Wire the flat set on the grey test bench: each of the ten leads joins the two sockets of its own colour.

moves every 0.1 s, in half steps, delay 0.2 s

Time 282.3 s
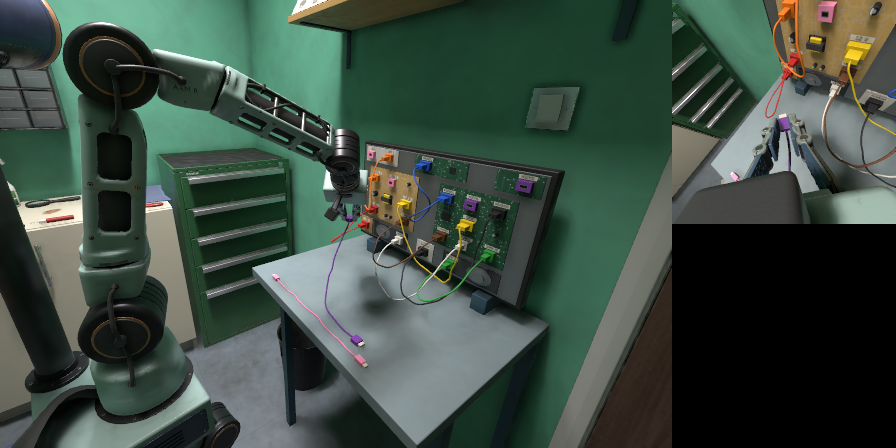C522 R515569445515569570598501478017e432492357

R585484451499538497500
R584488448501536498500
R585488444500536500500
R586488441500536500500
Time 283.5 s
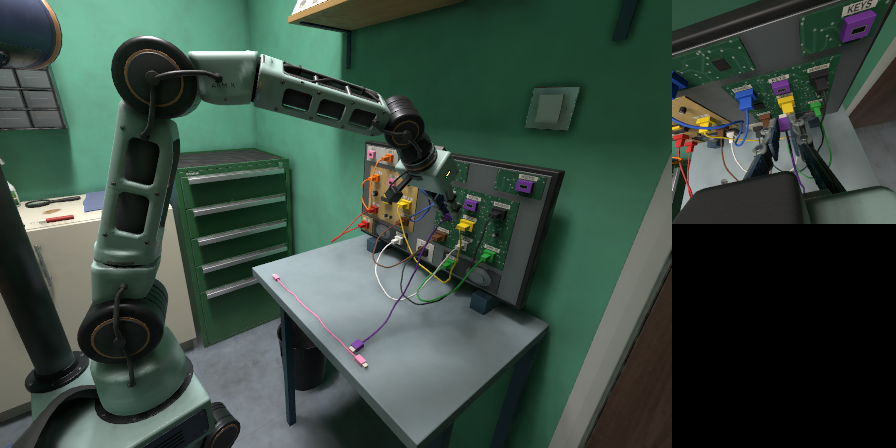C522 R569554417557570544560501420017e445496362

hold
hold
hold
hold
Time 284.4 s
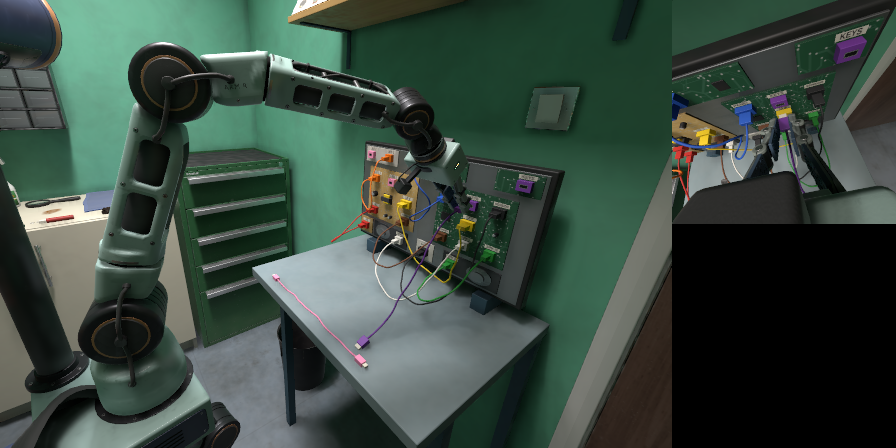C522 R571552418558569544560501420017e447496362

R518498515
R517500513
R515498510
R514500509
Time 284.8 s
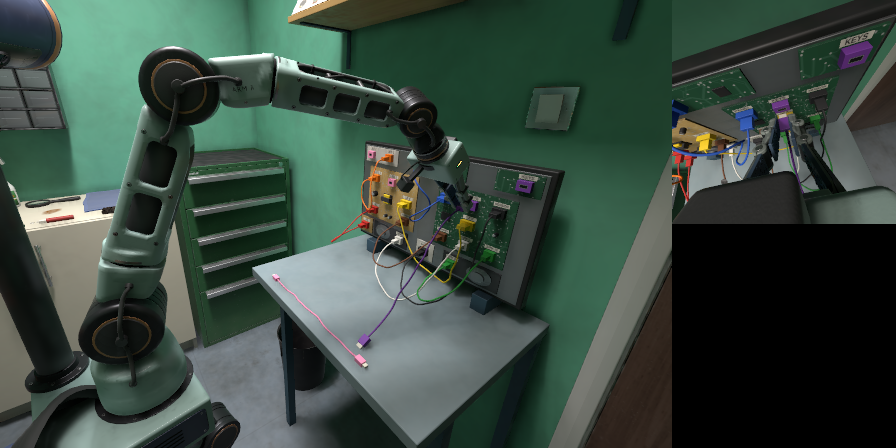C522 R574551421558569543559501419017e450498365

hold
R505500504499500497500
hold
hold
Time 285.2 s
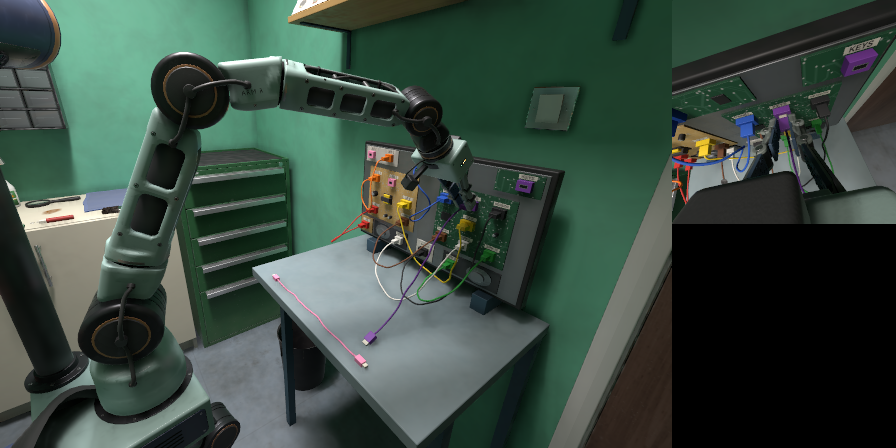C522 R575551422558569543559501419017e452498365

hold
R512500509
R517500513
R522502517
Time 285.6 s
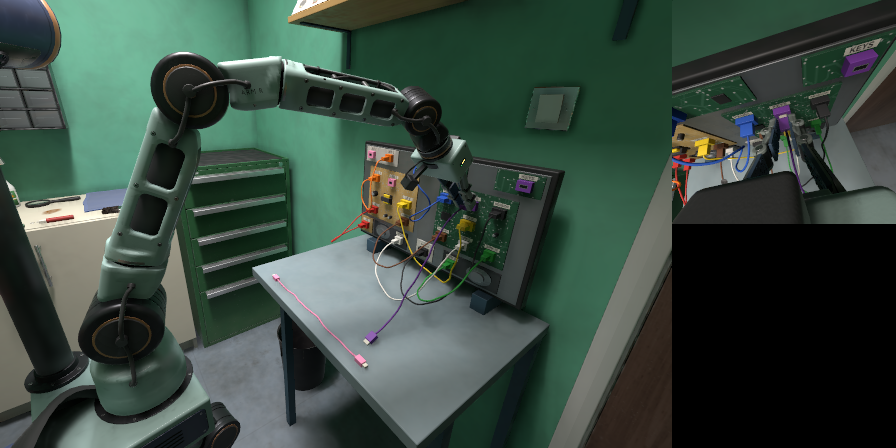C522 R576551422558570542559500419017e452499366

R523502517
R523502517
hold
R512500509
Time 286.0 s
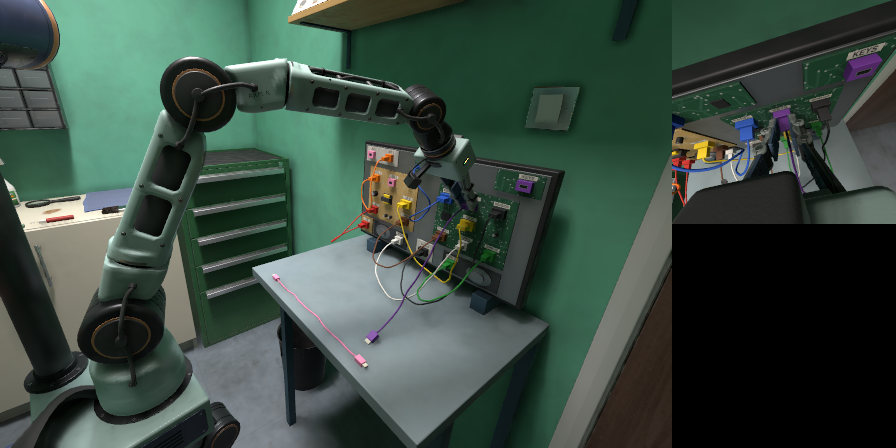C522 R577551423557570542559500419017e454500367

R505500504
R499500502
R496500499
hold
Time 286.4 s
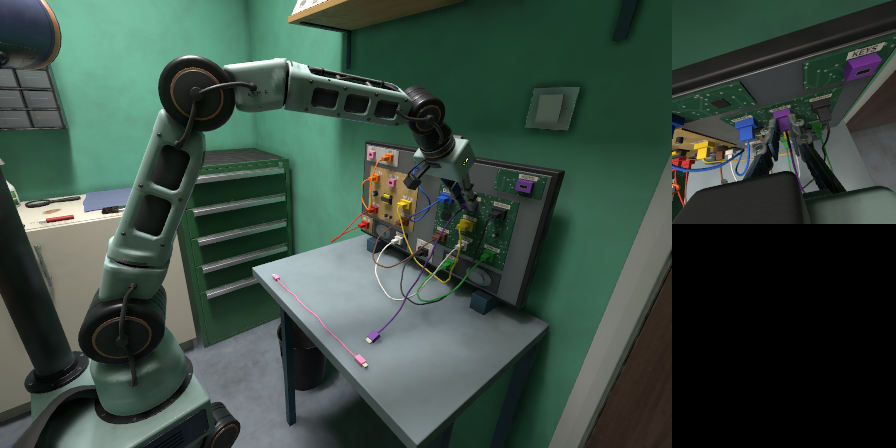C522 R577551423558569542559500419017e453499366

hold
R500500500500500500512
hold
R502500501
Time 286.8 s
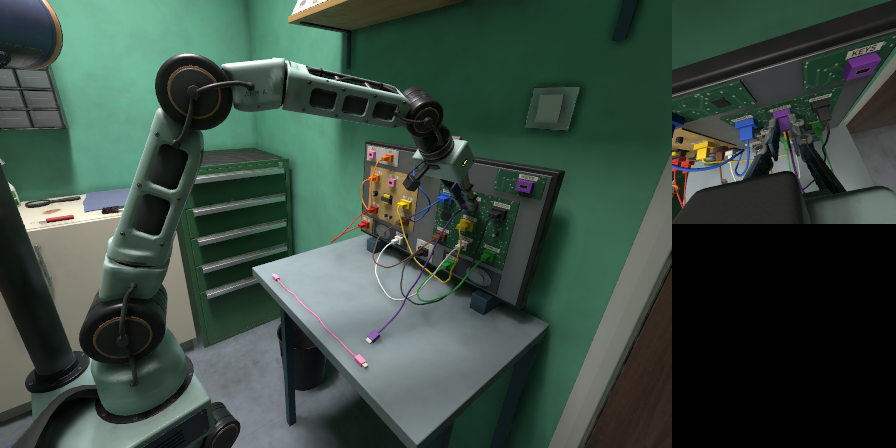C522 R577551423559569543559500419020e452499366

hold
hold
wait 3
R494502498500500500506
R491506495
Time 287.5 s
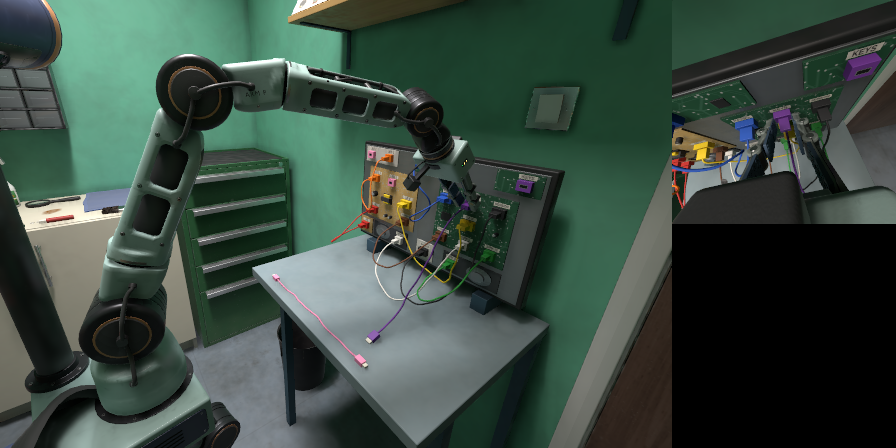C522 R577551423559569543559500419029e453499366

R491520495
R495534496
R498542499
R500544500
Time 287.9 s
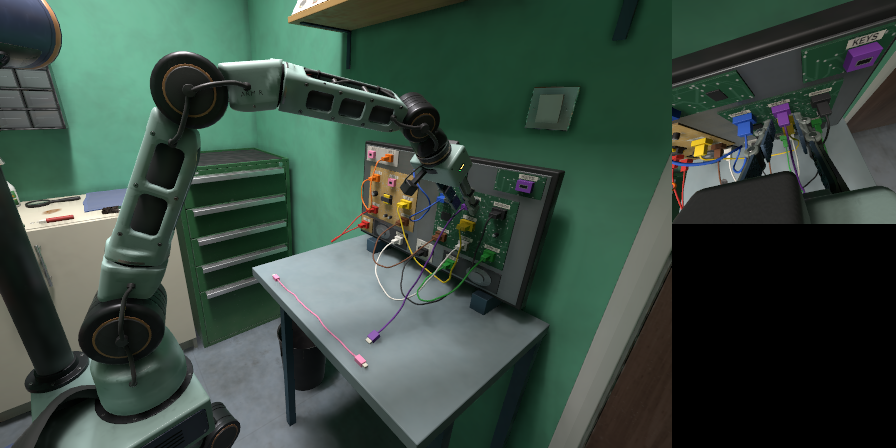C522 R575556422559569543559500419035e451498365

R504538501
R507528505
R505516504
R503508503
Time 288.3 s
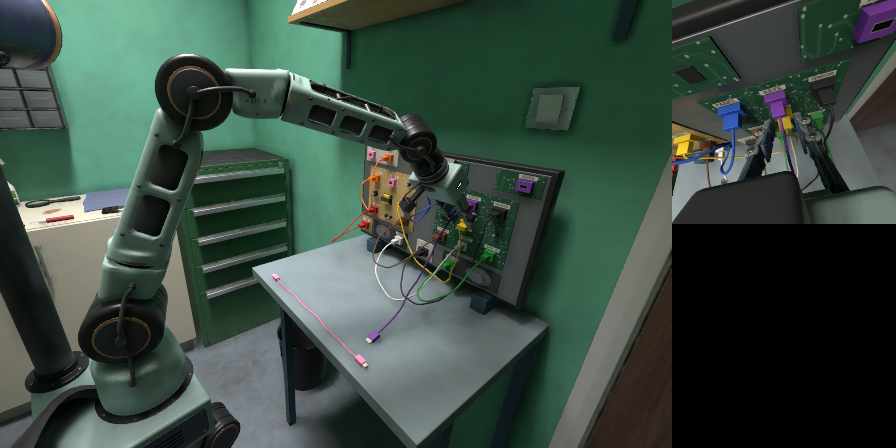C522 R576563422559569543559500419035e453499365

hold
hold
hold
R501500498500500500465
hold
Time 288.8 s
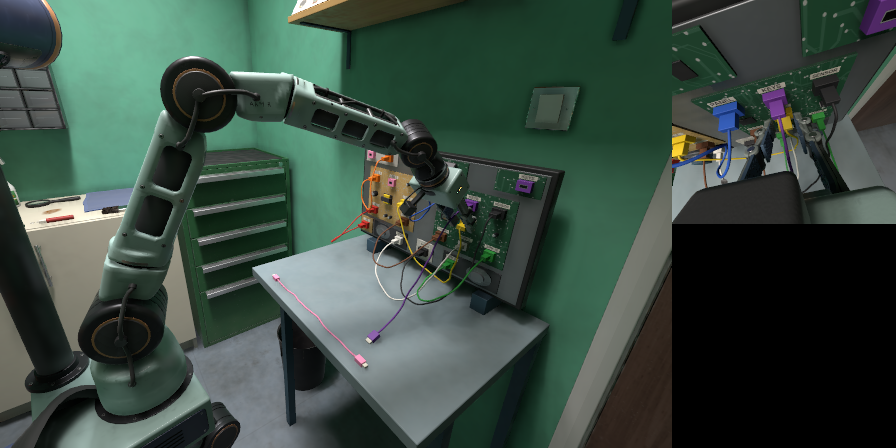C522 R577564423559569543559500419035e454499366

hold
R500498500
hold
hold
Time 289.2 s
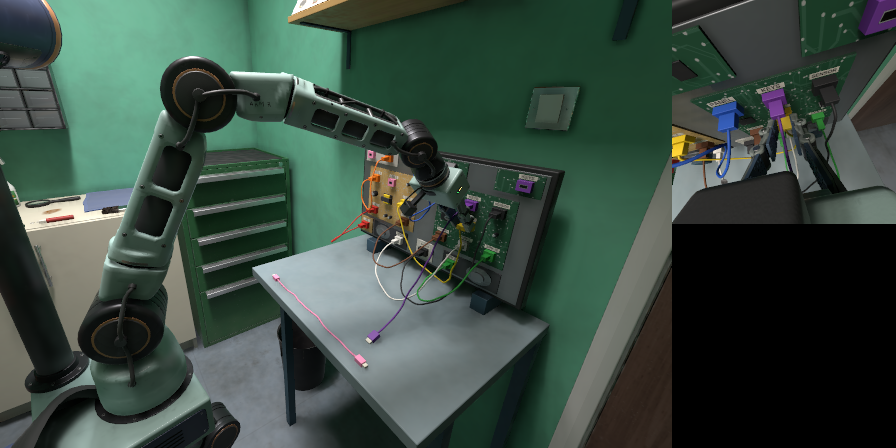C522 R577564422559569543559500419022e454499366

hold
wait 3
R505496504
R508498507
R513498511
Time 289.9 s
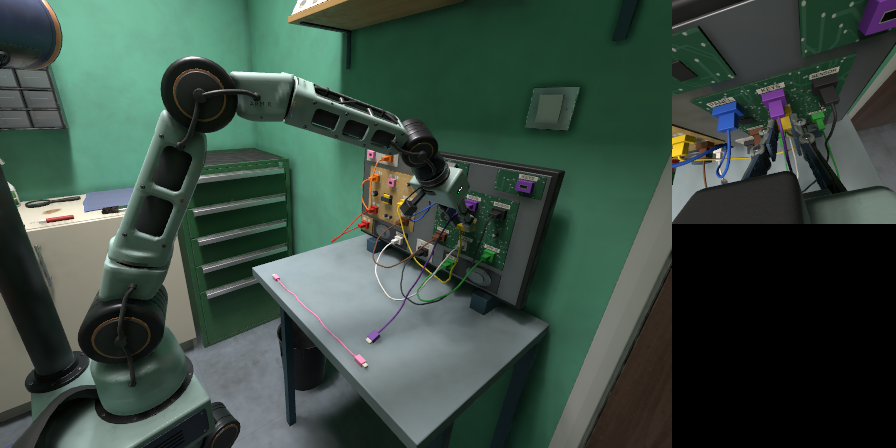C522 R577564423558569542559500419022e454500366

R518498513
R518498513
hold
R512498509
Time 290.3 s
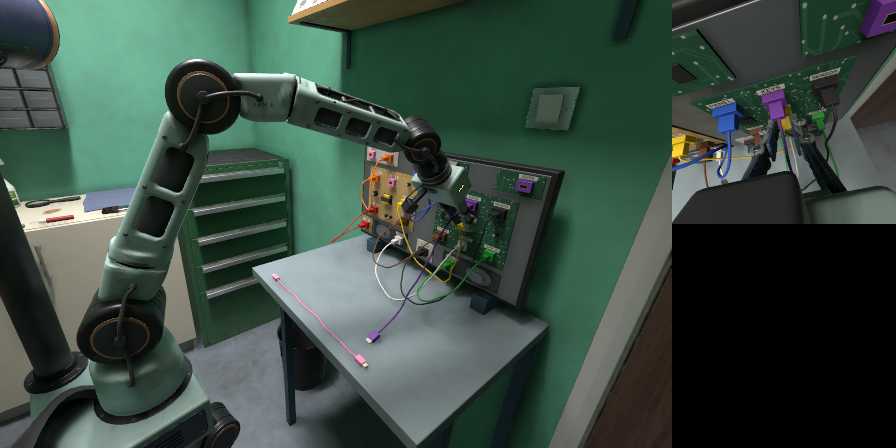C522 R577564423557571542559500419022e455500367

R507498505
R502498501
R498498499
R498498499
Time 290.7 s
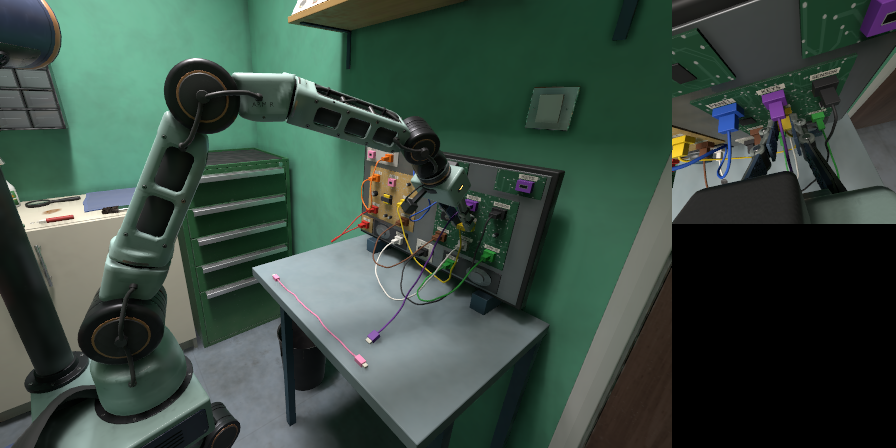C522 R577564423558570542559500419022e454500366

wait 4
R497496497
hold
hold
R497496497500500500512
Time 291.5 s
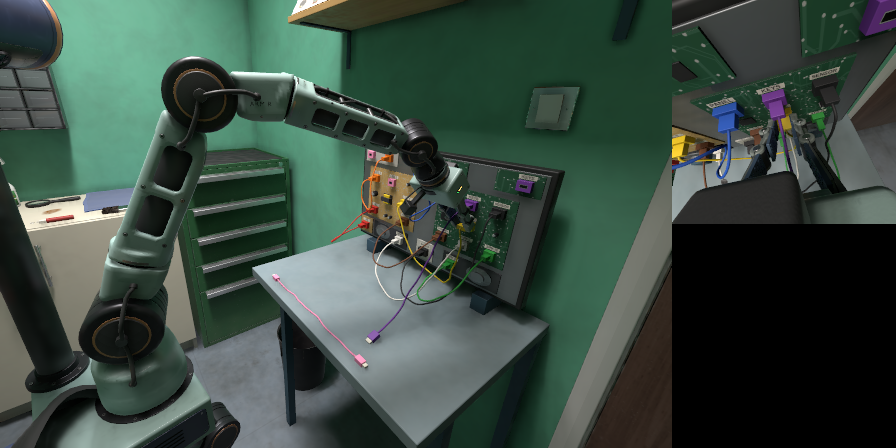C522 R577564423559569542559500419022e454499366

hold
hold
R498502499
hold
hold
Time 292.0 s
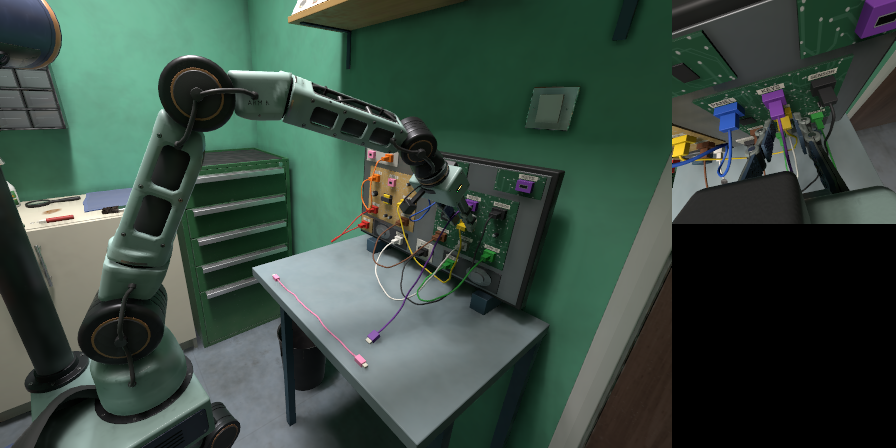C522 R576564422559569542559500419034e453499366

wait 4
R501502503
hold
hold
R500500500
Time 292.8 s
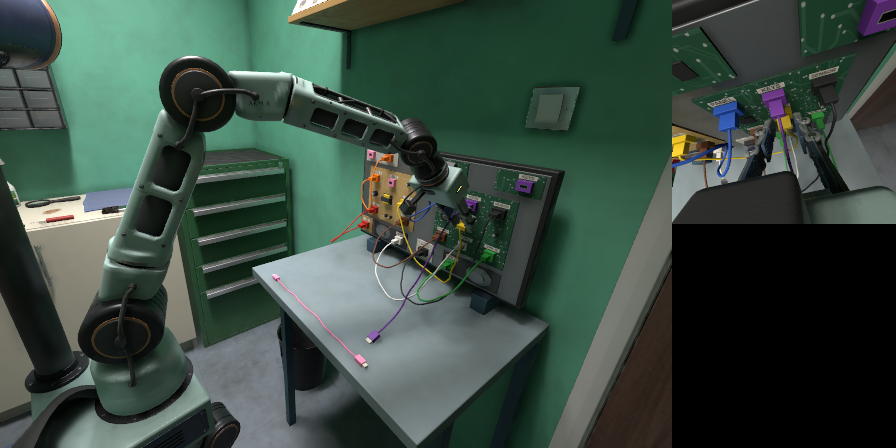C522 R576564423559569542559500419034e454499366

hold
R497498497
R483480487
R467458475
R449440464
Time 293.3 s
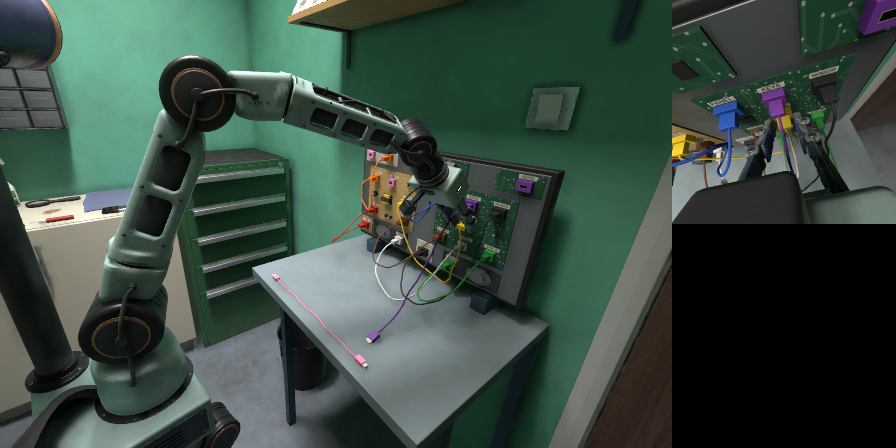C522 R575563421559569542559500419034e452498365

R448434457500500500515
R474434456499508502500
R508442460501516503500
R529454468502526505500
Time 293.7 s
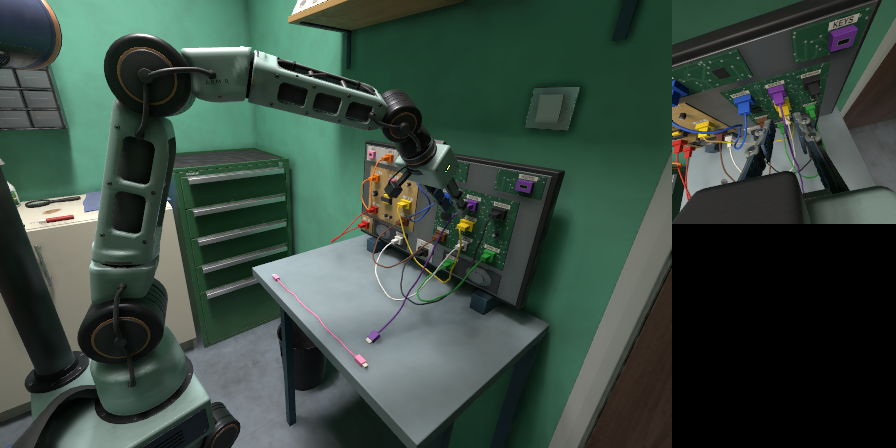C522 R566549413560569541557500418042e440494359

R534462468502534505500
R530470466503536503500
R525476462503536503500
R514486458503538503500
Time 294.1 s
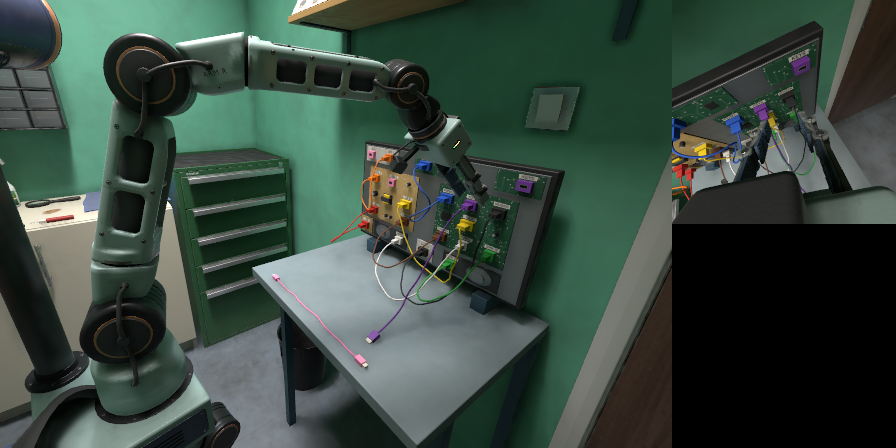C522 R573539404566570526533504406049e442495362

R501500458503536503500
R490510460503536503500
R481518465503538503500
R476524474503538503500
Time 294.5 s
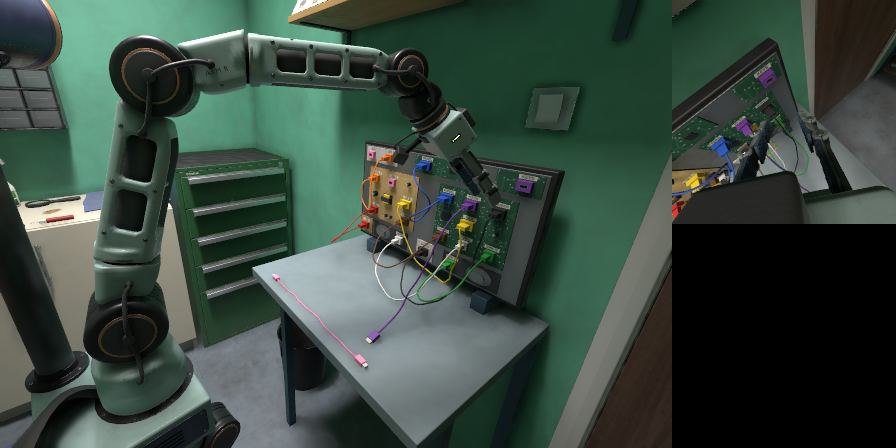C522 R573539396569571512510507401049e441495363

R472526479503536503500
R471528481502536505500
R472528483504538506500
R473530488505538504500
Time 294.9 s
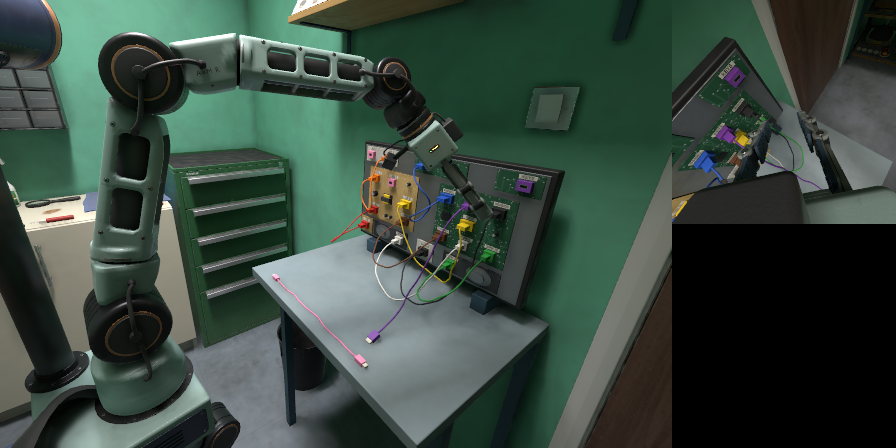C522 R567545391568573495482509402049e437494364

R472530489503538503500
R471530491503538503500
R471530491503536503500
R471528491503536503500
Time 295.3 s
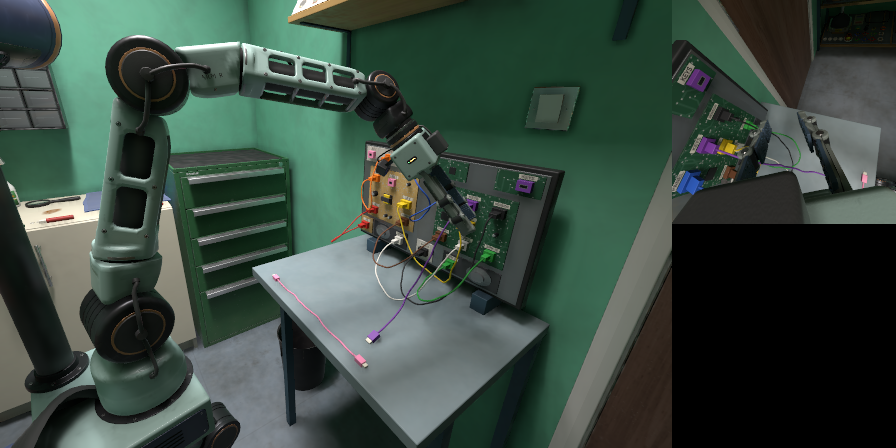C522 R561551389562575479455512411049e438495368

R473528492503536503500
R474530495505538504500
R474530495505536504500
R474532496503536503500
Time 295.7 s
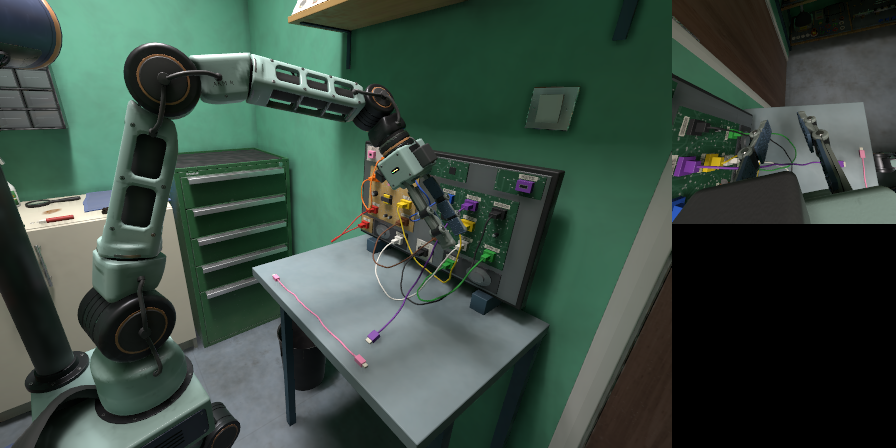C522 R555558387553578465433513427049e440496373

R472530496503536503500
R474530496503536503500
R474530496503536503500
R475532499503536503500
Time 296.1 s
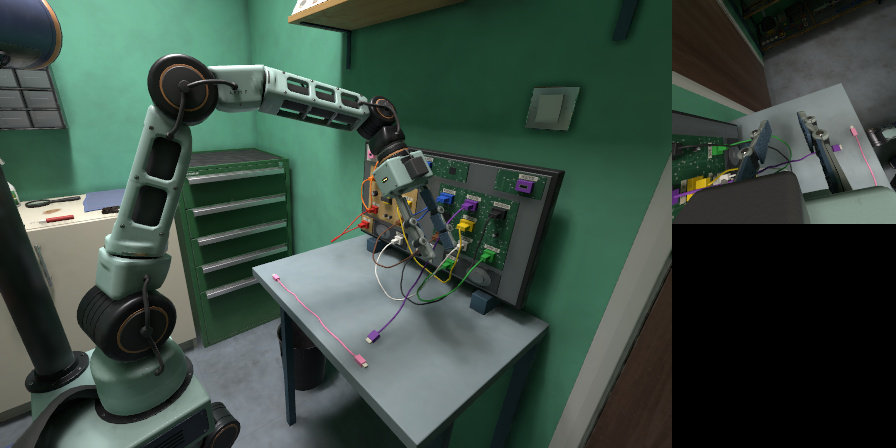C522 R548565386538580453413513452049e443499379

R474532496503538503500
R473534498503536503500
R473534498505536504500
R473534498505536504500
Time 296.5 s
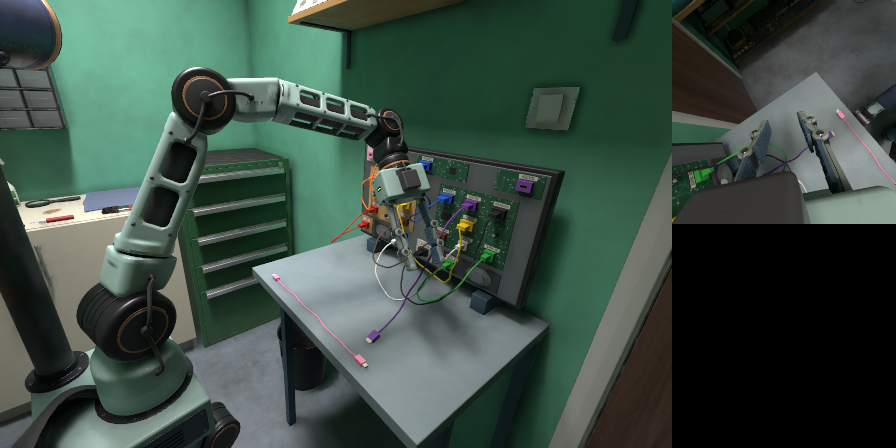C522 R543572386524582448404512475049e448503385

R473536498503538503500
R474536501504536501500
R474538501504536501500
R472540500503536503500
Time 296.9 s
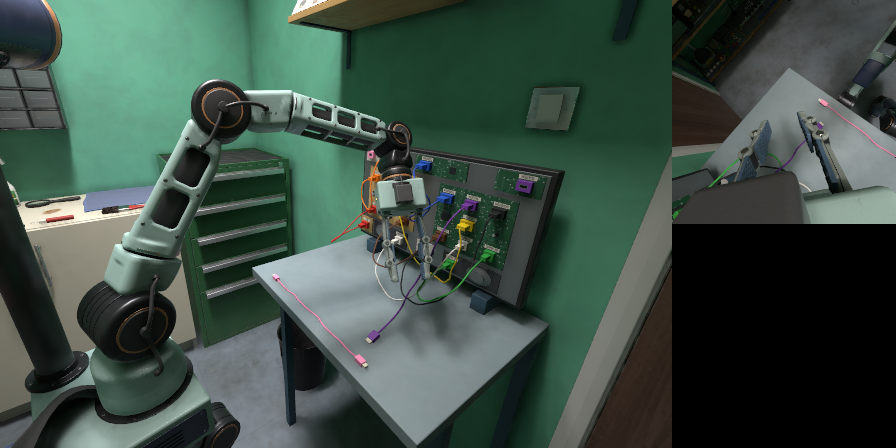C522 R537580385506584446401511506049e452507390

R471542502503536503500
R471544504504536501500
R473546505504536501500
R475548503503534503500
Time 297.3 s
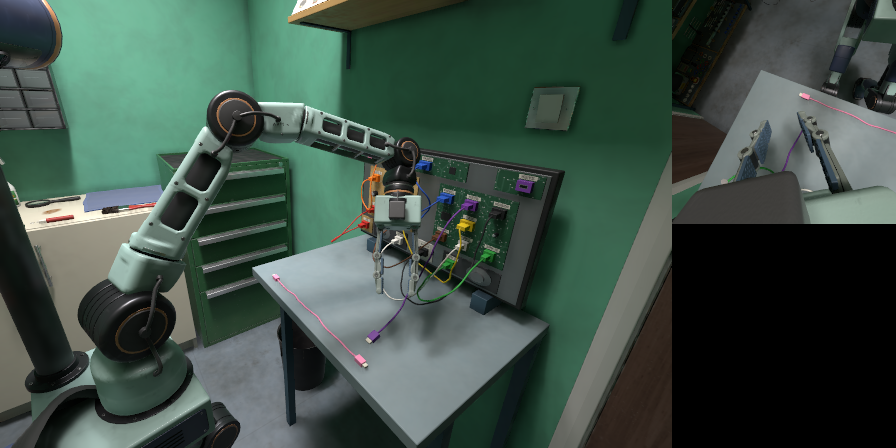C522 R531588386492585448405509530049e456511393

R476548502503530503500
R478544500502520501500
R481536499500510500500
R489520500500504500500
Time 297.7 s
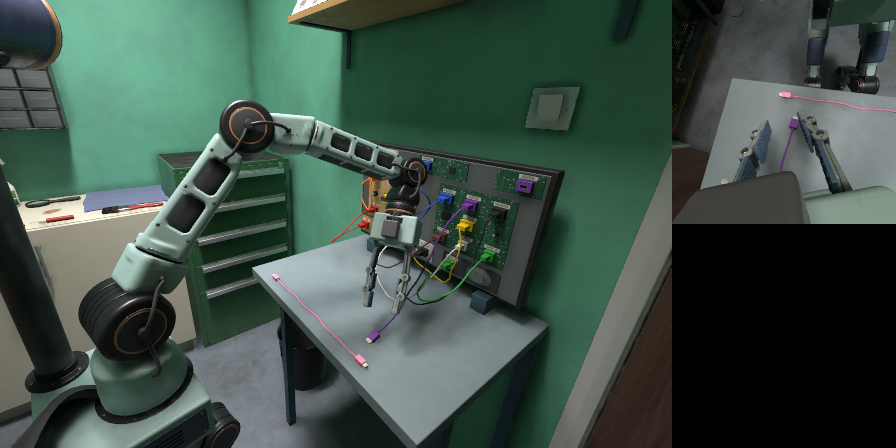C522 R526599386479586453414507550049e460514395

hold
hold
hold
hold
hold
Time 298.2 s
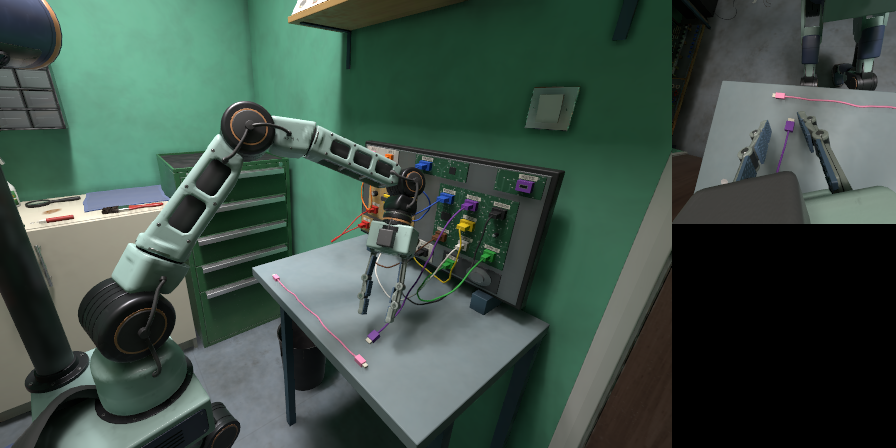C522 R525601386478586453415507552049e460514396

hold
R496506499506504496484
R494514498510510491500
R496520499514516486500
R500524500516520485500
R501524498516520485500
